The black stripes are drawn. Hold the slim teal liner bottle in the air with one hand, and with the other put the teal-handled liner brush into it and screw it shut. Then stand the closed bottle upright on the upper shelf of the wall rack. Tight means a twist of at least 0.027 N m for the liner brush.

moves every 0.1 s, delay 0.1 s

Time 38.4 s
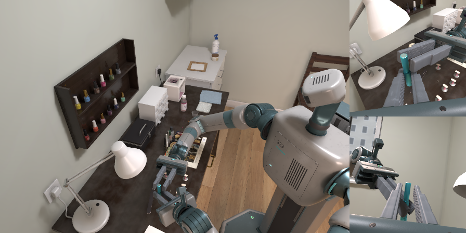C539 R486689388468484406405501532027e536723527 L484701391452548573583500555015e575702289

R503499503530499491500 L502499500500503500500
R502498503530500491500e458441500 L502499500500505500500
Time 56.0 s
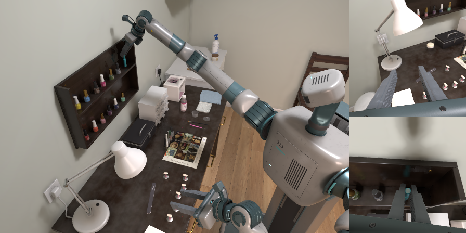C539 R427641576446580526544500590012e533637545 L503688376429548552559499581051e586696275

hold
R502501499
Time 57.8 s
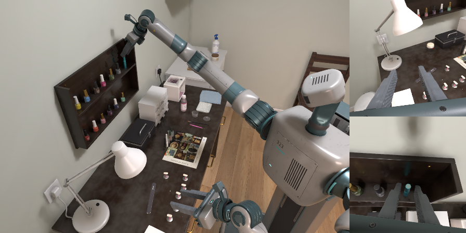C539 R433637573445579526544500590039e536639548 L503688376429548552559499581051e586696275

R544490480
R542493480501500502503
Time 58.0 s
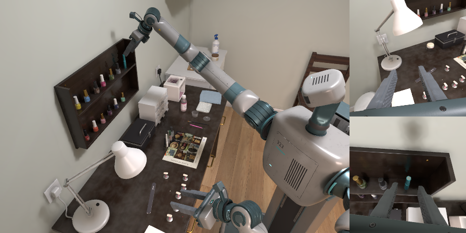C539 R441635569444578527544500590047e539643552 L503688376429548552559499581051e586696275

R533495484
R524497488501500501500
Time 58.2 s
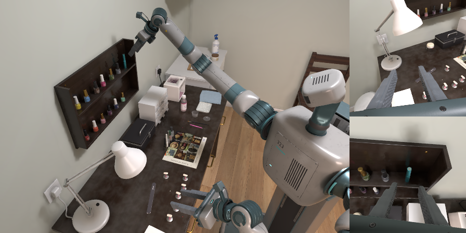C539 R448634566442577528544500590050e542647554 L503688376429548552559499581051e586696275

R514498494
hold
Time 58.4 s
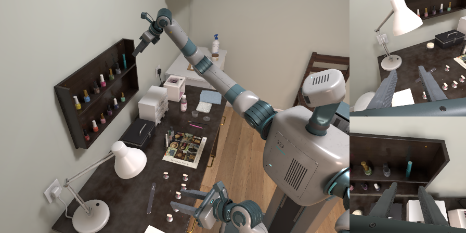C539 R451633564442576529544500590050e543648555 L503688376429548552559499581051e586696275

hold
hold
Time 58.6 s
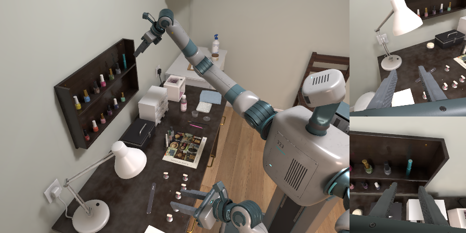C539 R452633564442576529544500590050e543648555 L503688376429548552559499581051e586696275

hold
hold
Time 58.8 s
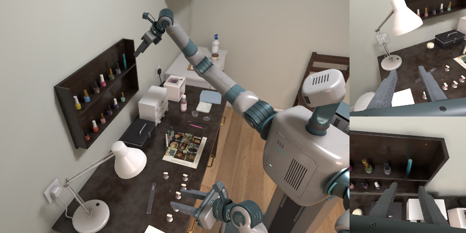C539 R452633564442576528544500590050e543648555 L503688376429548552559499581051e586696275

hold
hold
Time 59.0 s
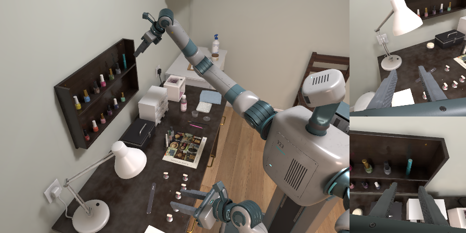C539 R452633564442576528544500590050e543648555 L503688376429548552559499581051e586696275

hold
hold
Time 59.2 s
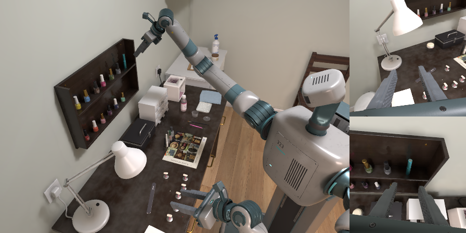C539 R452633564442576528544500590050e543648555 L503688376429548552559499581051e586696275

hold
hold
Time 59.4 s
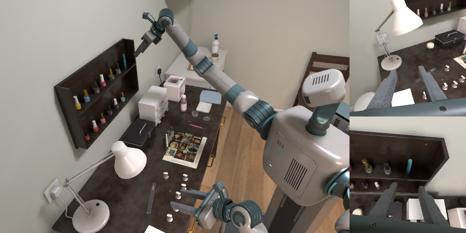C539 R452633564442576528544500590050e543648555 L503688376429548552559499581051e586696275

hold
hold
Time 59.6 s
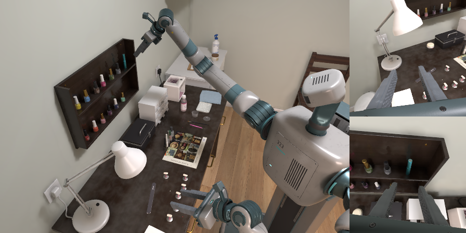C539 R452633564442576528544500590050e543648555 L503688376429548552559499581051e586696275

hold
hold
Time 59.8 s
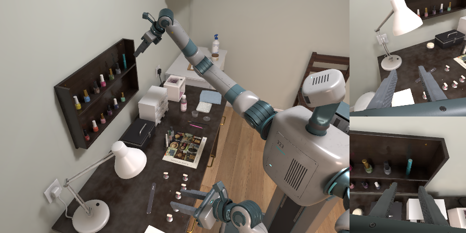C539 R452633564442576528544500590050e543648555 L503688376429548552559499581051e586696275

hold
hold
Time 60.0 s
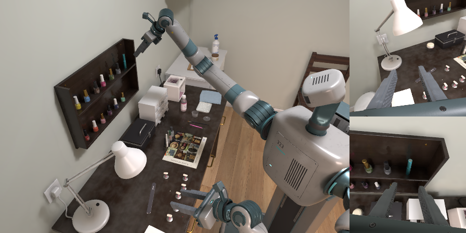C539 R452633564442576528544500590050e543648555 L503688376429548552559499581051e586696275

done
